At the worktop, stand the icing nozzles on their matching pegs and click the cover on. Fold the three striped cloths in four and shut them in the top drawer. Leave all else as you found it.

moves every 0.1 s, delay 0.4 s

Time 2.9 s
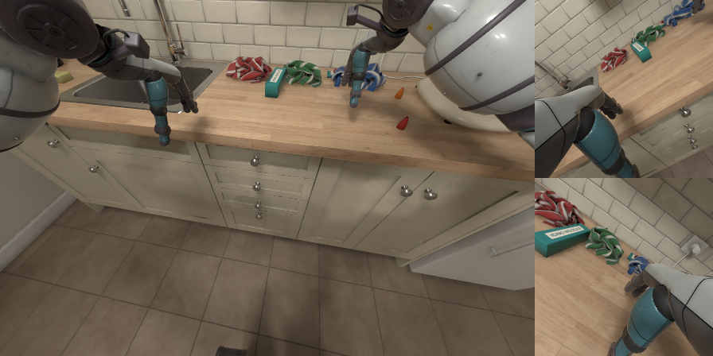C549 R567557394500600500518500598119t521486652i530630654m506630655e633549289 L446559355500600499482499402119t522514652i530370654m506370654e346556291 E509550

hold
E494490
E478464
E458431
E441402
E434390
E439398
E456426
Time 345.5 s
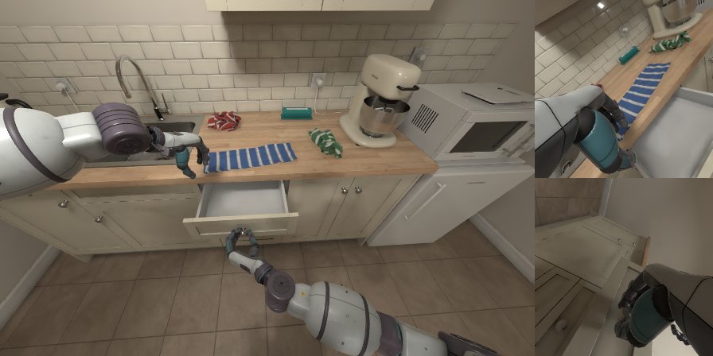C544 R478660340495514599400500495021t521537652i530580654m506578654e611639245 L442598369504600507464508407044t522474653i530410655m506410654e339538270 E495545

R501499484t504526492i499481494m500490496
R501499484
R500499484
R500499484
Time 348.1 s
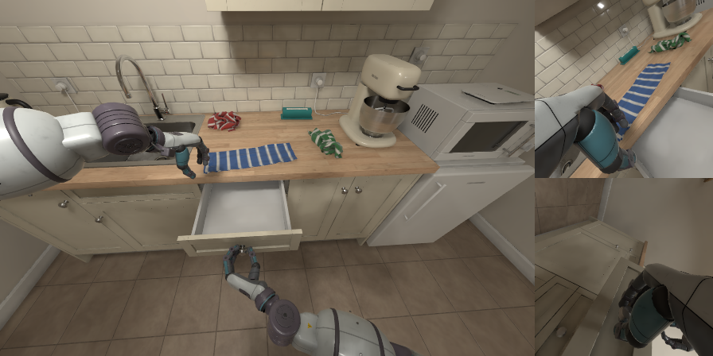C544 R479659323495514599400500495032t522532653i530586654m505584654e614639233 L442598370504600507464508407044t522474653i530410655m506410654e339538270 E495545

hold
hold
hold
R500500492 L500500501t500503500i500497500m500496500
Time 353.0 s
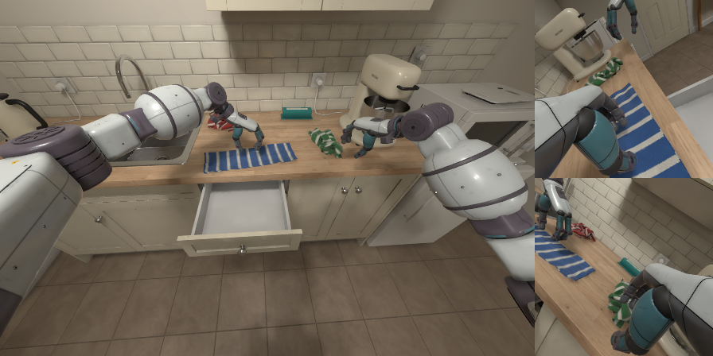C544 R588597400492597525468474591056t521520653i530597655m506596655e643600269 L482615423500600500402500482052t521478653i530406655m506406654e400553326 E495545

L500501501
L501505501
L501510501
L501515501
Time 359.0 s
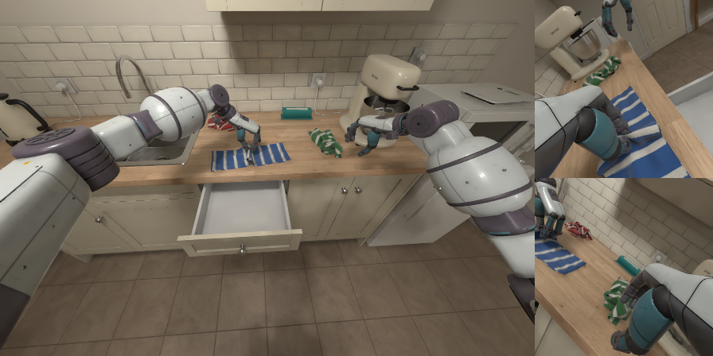C544 R590597400492597525469474591056t521520653i530597655m506596655e644600269 L483615424500600500401500483000t521454653i530435655m506437654e402553327 E495545

L501471499
L500471499
L500471500e499483501
L500472500
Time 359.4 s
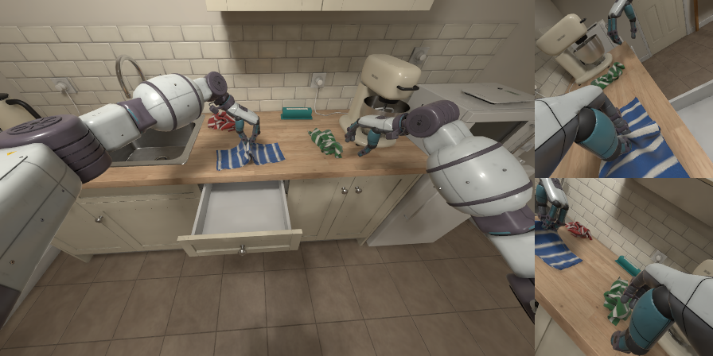C544 R590597400492597525469474591056t521520653i530597655m506596655e644600269 L483606424500600500401500483000t521454653i530435655m506437654e401548327 E495545

L501473499
L501474498
L501474497
L501474497e499485499
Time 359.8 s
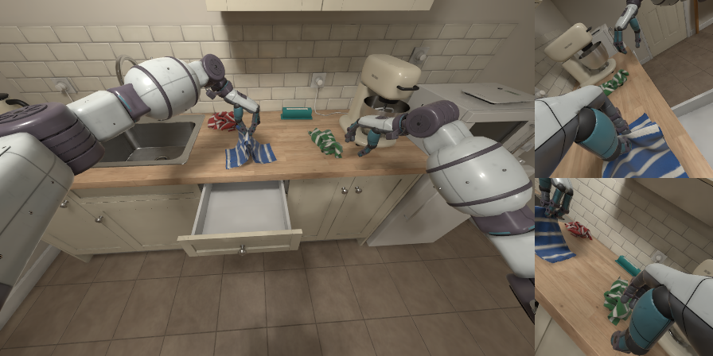C544 R590597400492597525469474591056t521520653i530597655m506596655e644600269 L483592423500600500401500483000t521454653i530435655m506437654e400540327 E495545

L501475496e499485499
L501475495e498486498
L501477495
L501480496
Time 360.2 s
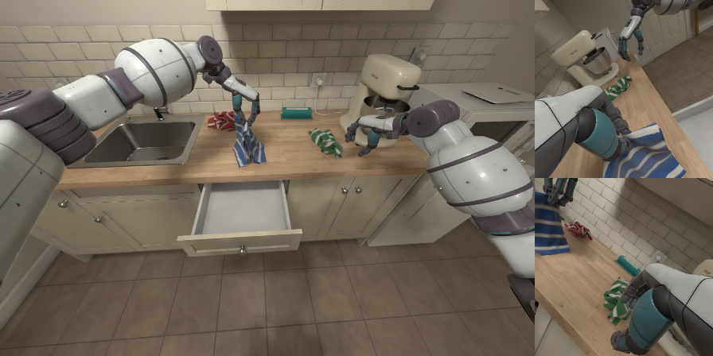C544 R590597400492597525469474591056t521520653i530597655m506596655e644600269 L483581423500600500401500483000t521454653i530435655m506437654e400535327 E495545

L500484497
L500489497
L500495498
hold
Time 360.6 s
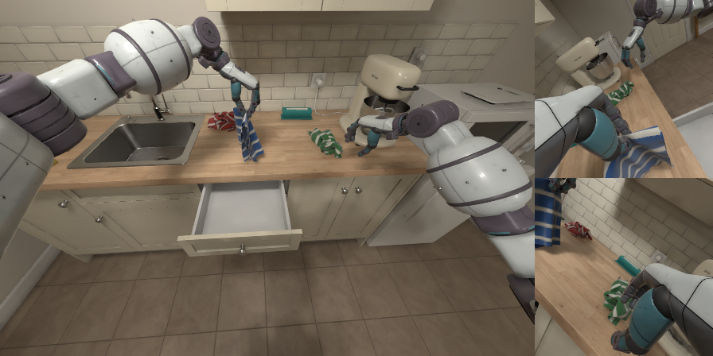C544 R590597400492597525469474591056t521520653i530597655m506596655e644600269 L484572421500600500401500484000t521454653i530435655m506437654e399531327 E495545

hold
hold
hold
hold
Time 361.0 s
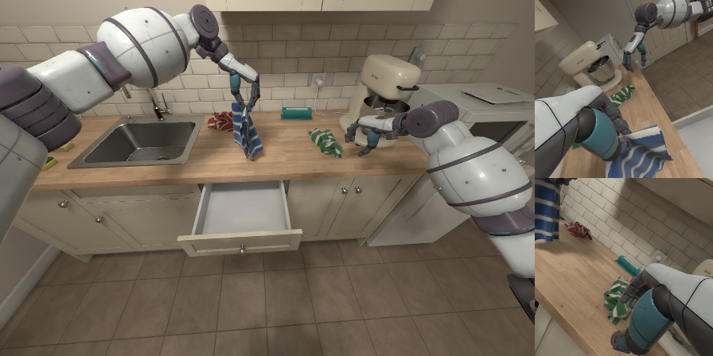C544 R590597400492597525469474591056t521520653i530597655m506596655e644600269 L484567420500600500401500483000t521454653i530435655m506437654e399529326 E495545

hold
hold
hold
hold
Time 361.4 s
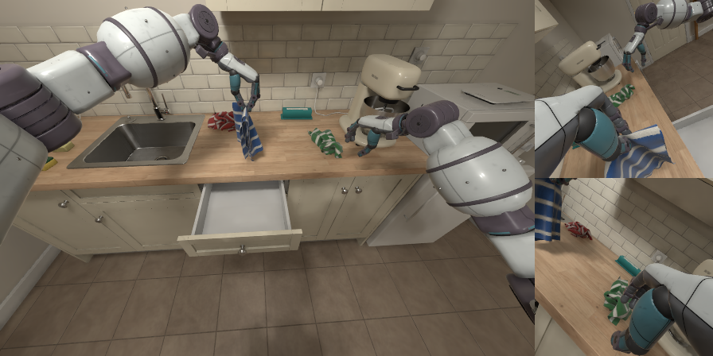C544 R590597400492597525469474591056t521520653i530597655m506596655e644600269 L484567420500600500401500483000t521454653i530435655m506437654e399529326 E495545

hold
L500499500
hold
hold
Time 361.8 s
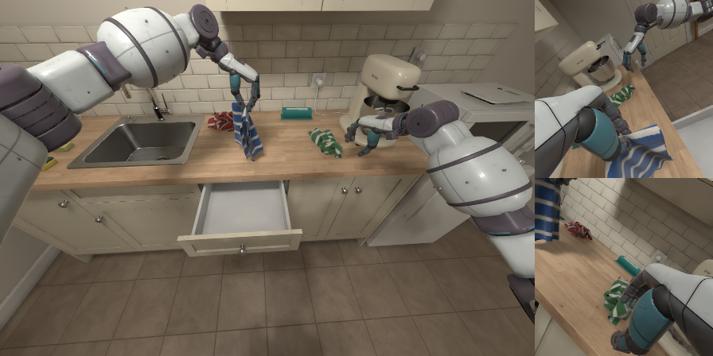C544 R590597400492597525469474591056t521520653i530597655m506596655e644600269 L484567420500600500401500484000t521454653i530435655m506437654e399529326 E495545

hold
hold
hold
hold
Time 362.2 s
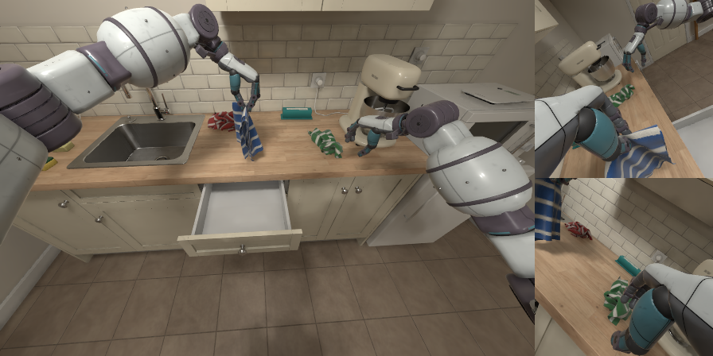C544 R590597400492597525469474591056t521520653i530597655m506596655e644600269 L484567420500600500401500484000t521454653i530435655m506437654e399529326 E495545

L506500494
L512500488
L518500481e492497495
L521500477e492496496
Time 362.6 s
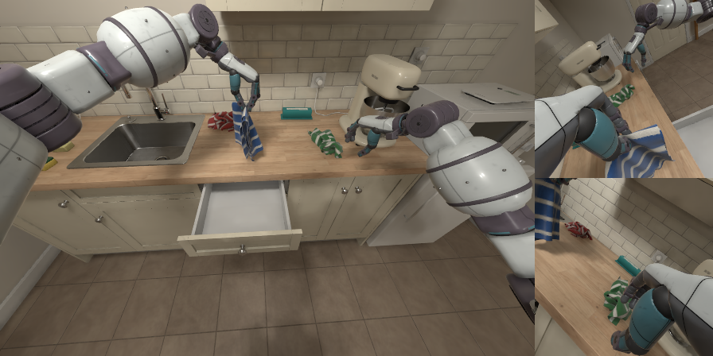C544 R590597400492597525469474591056t521520653i530597655m506596655e644600269 L484567420500600500401500484000t521454653i530435655m506437654e399529326 E495545

L524500475e493498496
L525501476500500499500e495500498
L525499477e496498498
L524500477e498498499
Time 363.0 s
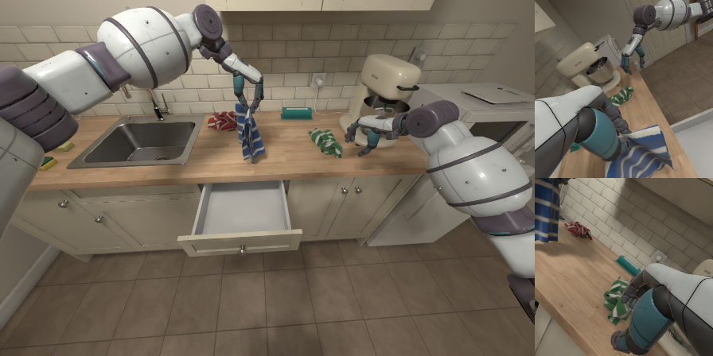C544 R590597400492597525469474591056t521520653i530597655m506596655e644600269 L488567415499600500401499483000t521454653i530435655m506437654e397528325 E495545

L524500476e500498500
L525501477500501499500e501498500
L526502477
L527502477
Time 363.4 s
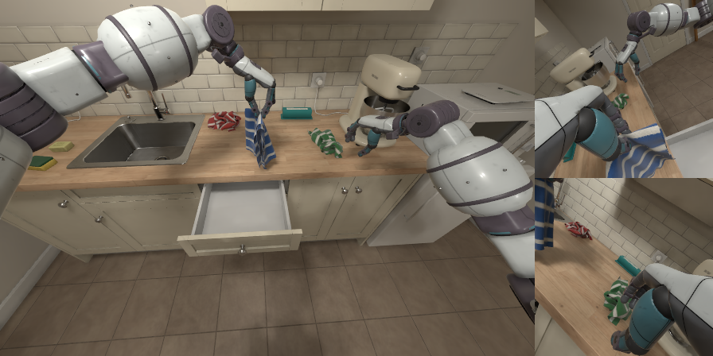C544 R590597400492597525469474591056t521520653i530597655m506596655e644600269 L499567403500600500401500483000t521454653i530435655m506437654e394526324 E495545

L528504477499501500500
L529505476
L530507476500501500500e509497504
L530509477500501499500e509498504
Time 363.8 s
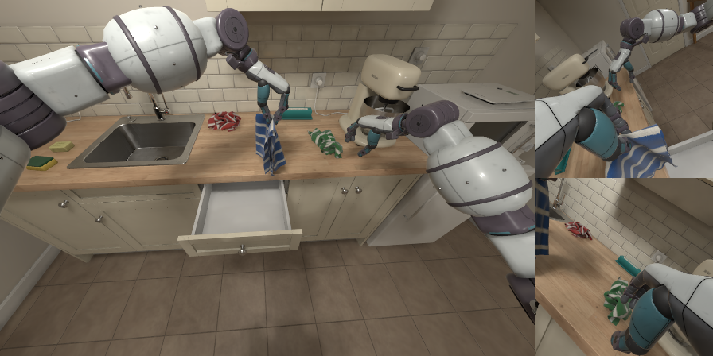C544 R590597401492597525469474591056t521520653i530597655m506596655e644600269 L510567394500600500401500484000t521454653i530435655m506437654e395526325 E495545

L529510478500501499500e511499505
L527511479
L524511482500502500500
L521513484
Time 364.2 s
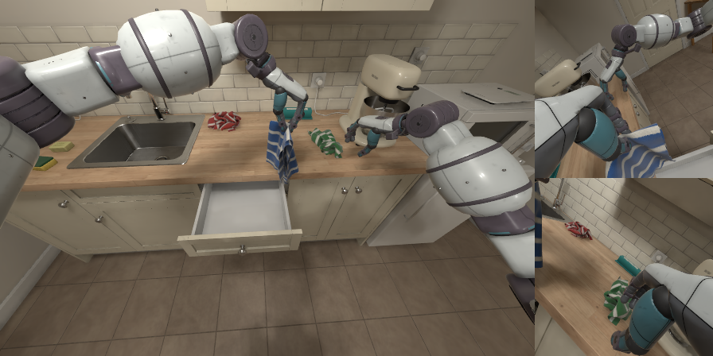C544 R590597400492597525469474591056t521520653i530597655m506596655e644600269 L520569384500600500401500485000t521454653i530435655m506437654e398525326 E495545

L517516486500501499500
L514518489500501498500
L511523491500501498500e503511502
L510528491500501497500e501513501
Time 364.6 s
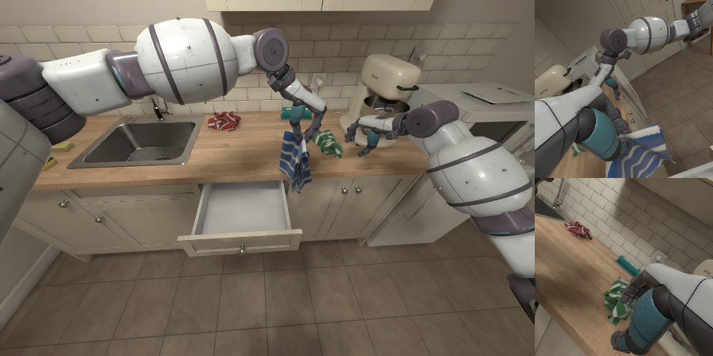C544 R590597400492597525469474591056t521520653i530597655m506596655e644600269 L533575375500600500401500487000t521454653i530435655m506437654e404526328 E495545

L508532492501501497500
L506533494
L503520497
L501507499500500499500
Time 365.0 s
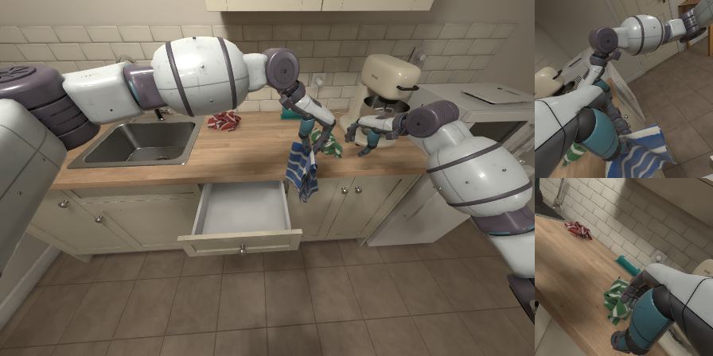C544 R590597400492597525469474591056t521520653i530597655m506596655e644600269 L539583370502600500401502489000t521454653i530435655m506437654e406531329 E495545

hold
hold
L500513499500500499500
L501526499500501498500e498515499
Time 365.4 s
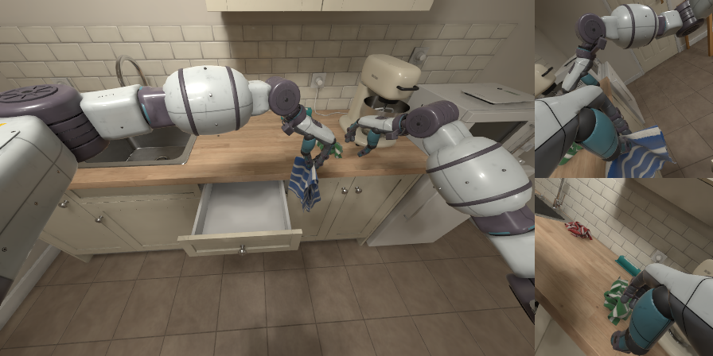C544 R590597400492597525469474591056t521520653i530597655m506596655e644600269 L541594368504600501401504489000t521454653i530435655m506437654e406536329 E495545

L500534500500501498500
L499531501501501498500
L498530500500501497500
L498528499
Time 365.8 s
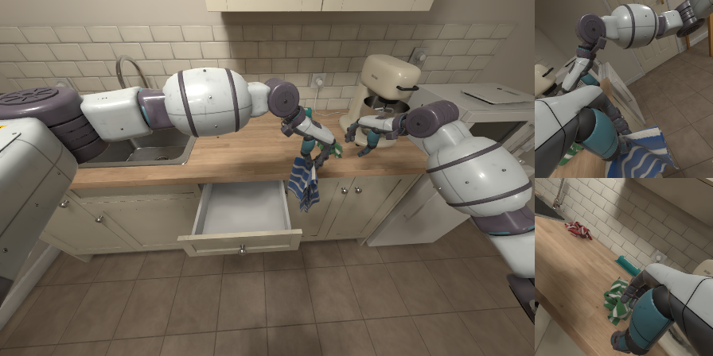C544 R590597401492597525469474591056t521520653i530597655m506596655e644600269 L541595368505600501401505489000t521454653i530435655m506437654e405538329 E495545

L497524499501500497500e496515497
L496521500501500497500
L490517500501501497500
L484515498500501497500
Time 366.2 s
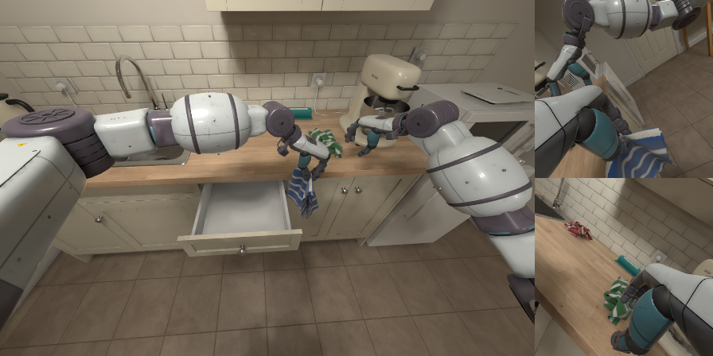C544 R590597400492597525469474591056t521520653i530597655m506596655e644600269 L541609368508600501401508491000t521454653i530435655m506437654e404547328 E495545

L478513498500501496500
L475512497500501496500
L472511497500500496500e474512484
L472511498500500496500e475510483
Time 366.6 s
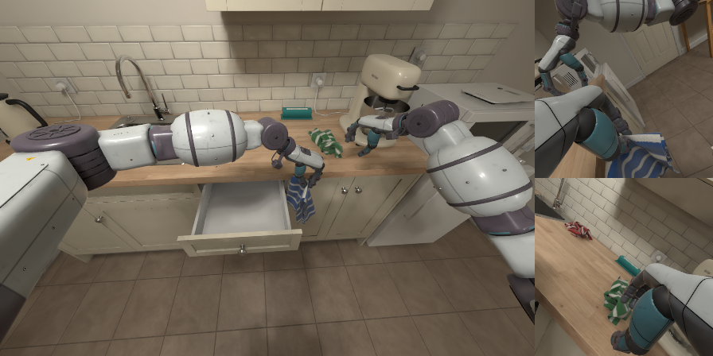C544 R590597400492597525469474591056t521520653i530597655m506596655e643600269 L539618367512599501401512492000t521454653i530435655m506437654e401553326 E495545

L474511498500501497500
L476511498500501497500
L477513497500501497500
L477512498500500497500
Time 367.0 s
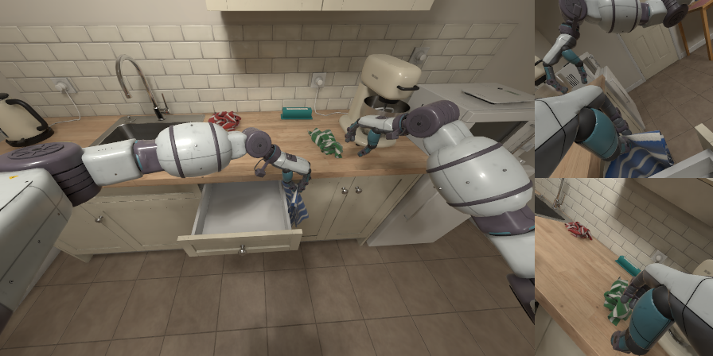C544 R590597400492597525469474591056t521520653i530597655m506596655e644600269 L529623367518598501402518492000t521454653i530435655m506437654e392560320 E495545

L477511498500500497500
L477512498500501497500e483511484
L477512498500501497500
L477512498500501497500
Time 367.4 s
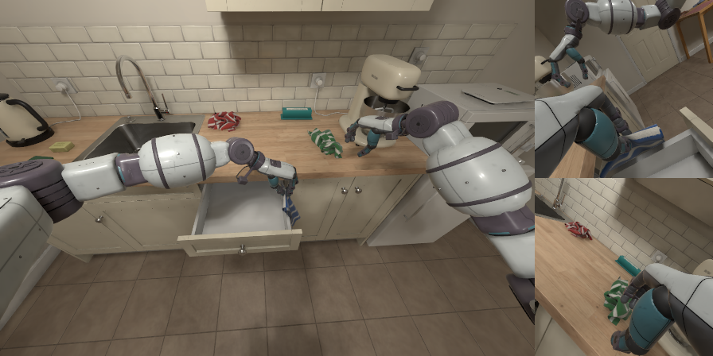C544 R590597401492597525469474591056t521520653i530597655m506596655e644600269 L519628366523597502403523493000t521454653i530435655m506437654e382566313 E495545

L478510499
L481509498500500498500
L486507498500500498500
L490506499
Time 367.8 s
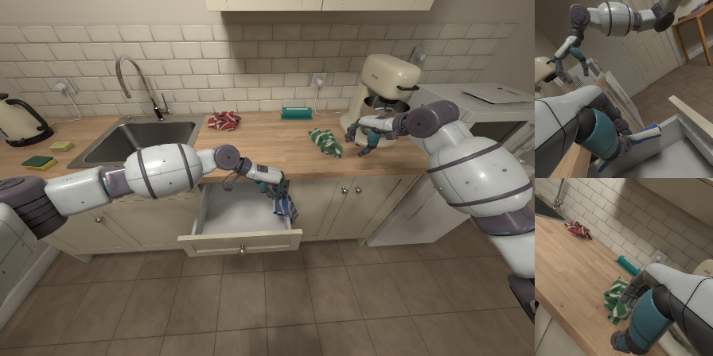C544 R590597400492597525469474591056t521520653i530597655m506596655e644600269 L508633365528596502404528494000t521454653i530435655m506437654e373572304 E495545

hold
L498501500
L500500500
hold
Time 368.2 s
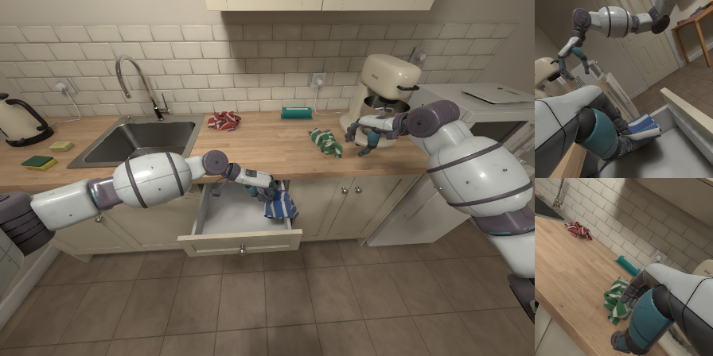C544 R590597400492597525469474591056t521520653i530597655m506596655e644600269 L501636364531595502405531495000t521454653i530435655m506437654e370575300 E495545

hold
hold
hold
hold
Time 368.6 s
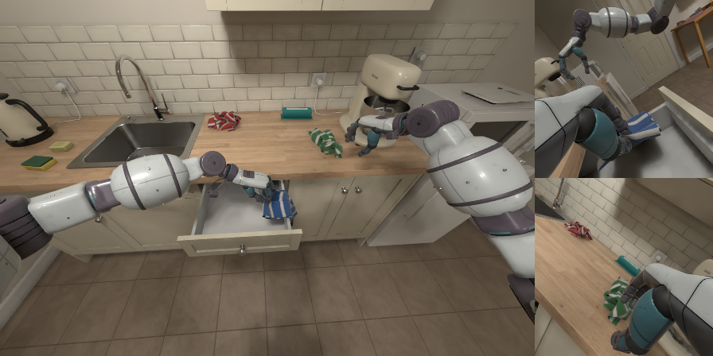C544 R590597400492597525469474591056t521520653i530597655m506596655e644600269 L500637364531595502405531495000t521454653i530435655m506437654e369576299 E495545

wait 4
L499500500
L496502500500500499500
L492505499e495502494
L487508499500500498500e493504490
L484509499500500497500e492507487
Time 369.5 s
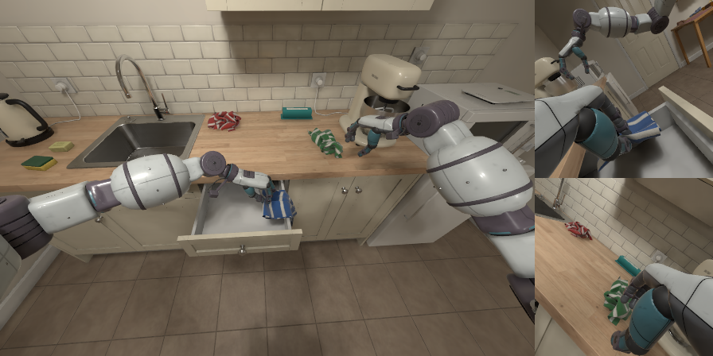C544 R590597400492597525469474591056t521520653i530597655m506596655e644600269 L500637364531595502405531495000t521454653i530435655m506437654e369575299 E495545

L482511498500500497500
L482511498500500498500
L483511498500500498500
L482511499500500498500
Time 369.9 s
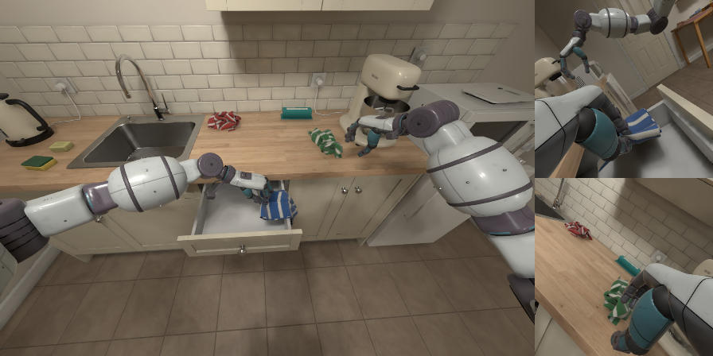C544 R590597400492597525469474591056t521520653i530597655m506596655e644600269 L496639364533594502406533495000t521454653i530435655m506437654e367578296 E495545

L482512498500500497500
L483511499
L483511498500501498500
L483511498500501498500e494505489
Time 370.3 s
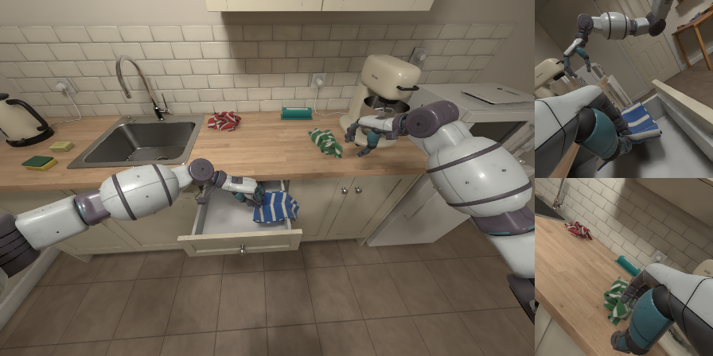C544 R590597401492597525469474591056t521520653i530597655m506596655e644600269 L490643364536593502407536495000t521454653i530435655m506437654e364581291 E495545

L483512498500500498500e494504490
L483511499
L483510499500500499500
L483510499
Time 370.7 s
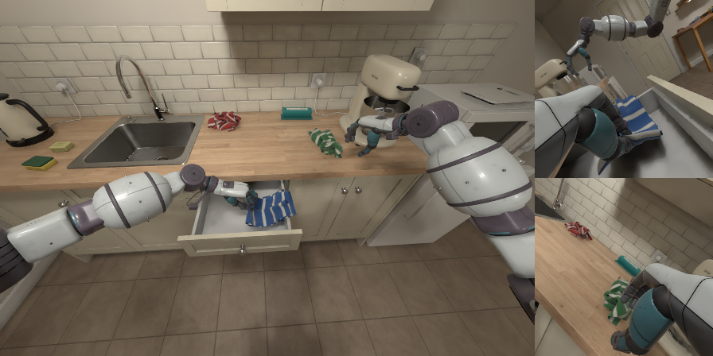C544 R590597401492597525469474591056t521520653i530597655m506596655e644600269 L481649363540592502408540496000t521453653i530435655m506437654e361585284 E495545

L483512498
L484511499
L485511499
L486509499500500499500
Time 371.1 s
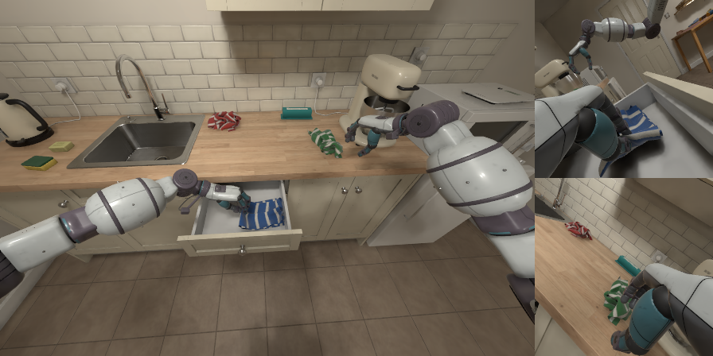C544 R590597400492597525469474591056t521520653i530597655m506596655e644600269 L474653363542591502409542495000t521453653i530435655m506437654e359587280 E495545

L489507499e497500496
L493506499
L496502500
hold
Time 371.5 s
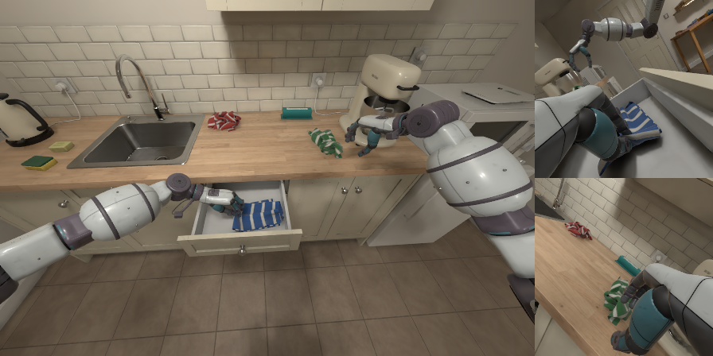C544 R590597400492597525469474591056t521520653i530597655m506596655e644600269 L468657362542591502409542495000t521453653i530435655m506437654e358589277 E495545

hold
hold
L499502500500500501500
L498503500500500502500
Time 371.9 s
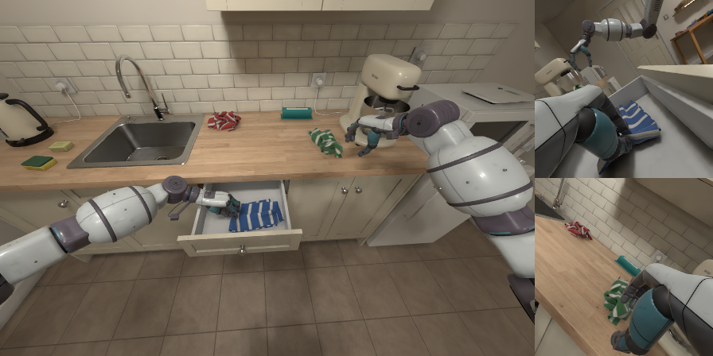C544 R590597400492597525469474591056t521520653i530597655m506596655e644600269 L465659362543590502410543495000t521453653i530435655m506437654e357589276 E495545

L497504500500500504500
L496504500500500504500
L496503500500500504500
L496503500499500504500
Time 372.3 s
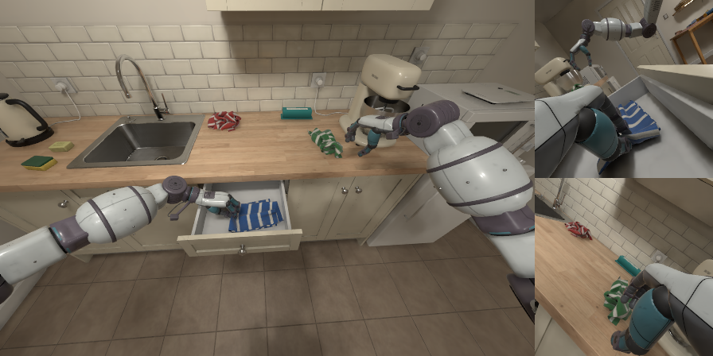C544 R590597400492597525469474591056t521520653i530597655m506596655e644600269 L465660362542591502409542495000t521453653i530435655m506437654e357589276 E495545

L497502500500500503500
L498503499500500502500
hold
hold
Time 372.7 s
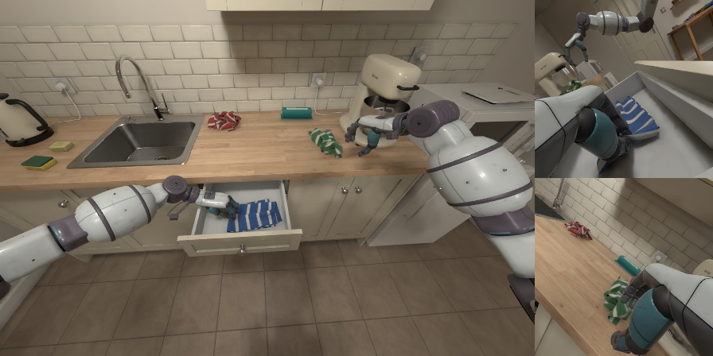C544 R590597400492597525469474591056t521520653i530597655m506596655e644600269 L463661362536593502407536495000t521453653i530435655m506437654e356587277 E495545

hold
Lt502486496i500509497m500502499
Lt502495498i500500499m500495500
Lt501508499i500487500m500485500
Lt501514500i500482500m500481501
Lt500516501i500482500
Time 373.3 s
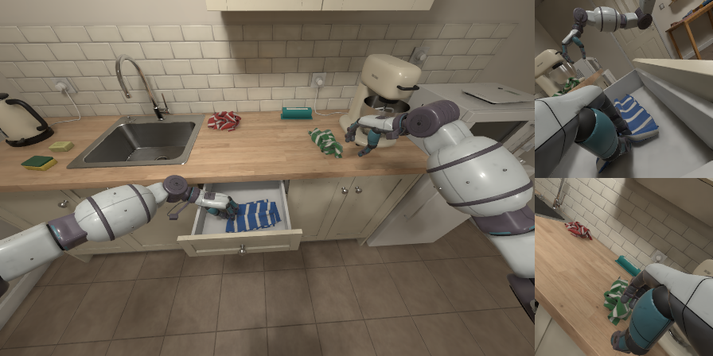C544 R590597400492597525469474591056t521520653i530597655m506596655e644600269 L462662362534594502406534495000t521453653i530435655m506437654e356586277 E495545

Lt500511501i500491500
Lt500509501
Lt500508501
Lt500508501
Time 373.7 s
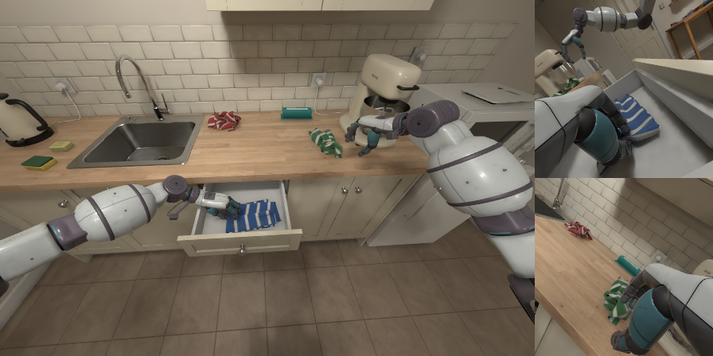C544 R590597400492597525469474591056t521520653i530597655m506596655e644600269 L462662362534594502406534495022t522461652i530419655m506419655e356586277 E495545

Lt499509501
hold
Lt499509502
hold
L499502500
L498500500500500501500t499509502
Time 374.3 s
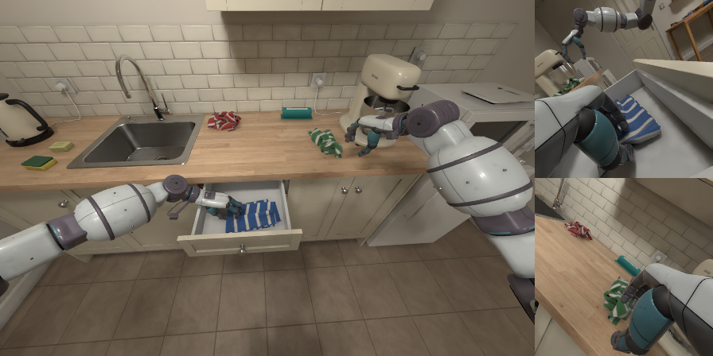C544 R590597400492597525469474591056t521520653i530597655m506596655e644600269 L462662362534594502406534495029t521466652i530416655m506417655e356586278 E495545

L496497500
L495492500500500501500
L494487500500500502500t500504500
L494482500t501496499
L494480499499499502500t501494499e493483500
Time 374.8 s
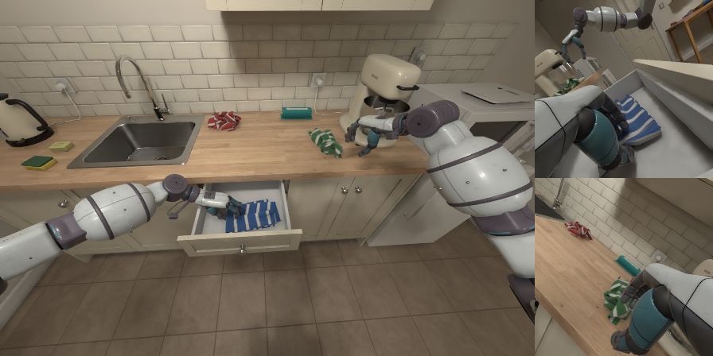C544 R590597400492597525469474591056t521520653i530597655m506596655e644600269 L462661362533594502406533495032t521469654i530416655m506417655e356585278 E495545

L494478499499497504500t501494499
L493475500499496506500
L493473499499496506500t500498500
L493469499499496505500
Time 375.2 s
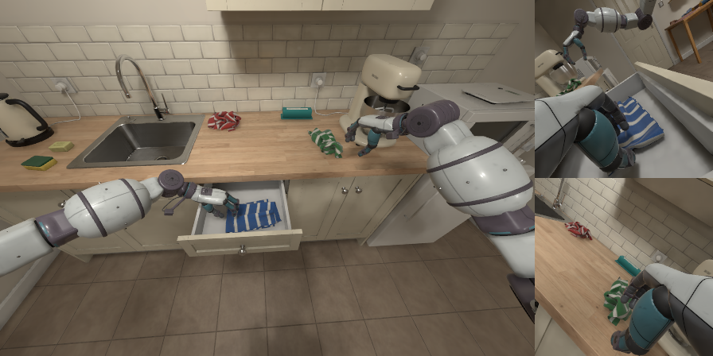C544 R590597400492597525469474591056t521520653i530597655m506596655e644600269 L459655362531595502405531495036t521473654i530416655m506417655e354582277 E495545

L493469499499496505500
L494472500499497504500e492479499
L496478500500498503500
L497485500500498503500
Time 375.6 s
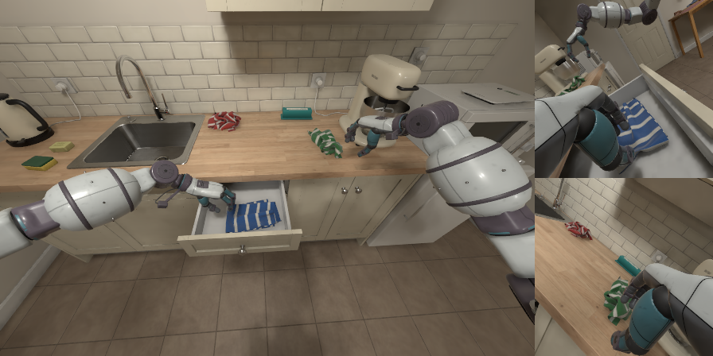C544 R590597401492597525469474591056t521520653i530597655m506596655e644600269 L456643362523597502403523489031t522468653i530417655m506417655e349571276 E495545

L498493500
hold
hold
hold
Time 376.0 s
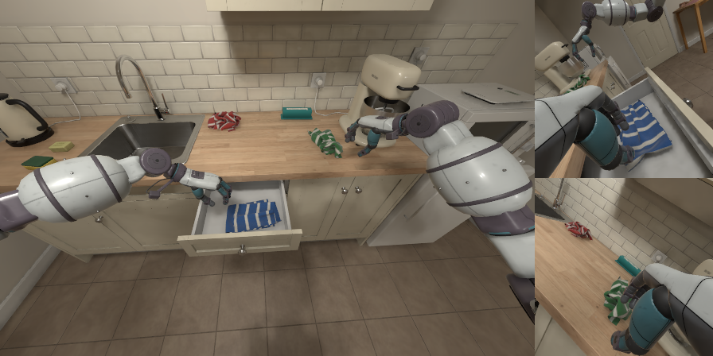C544 R590597400492597525469474591056t521520653i530597655m506596655e644600269 L453633361517598503403517485031t521468654i530417655m506417655e346564276 E495545

L506502499500501501500t500502500i500498500m500497500
L513505497501502502500t500506500i500494500m500494500
L520508495502502503500t500509500i500491500m500491500
L523510495503502503500t500511500i500489500m500490500
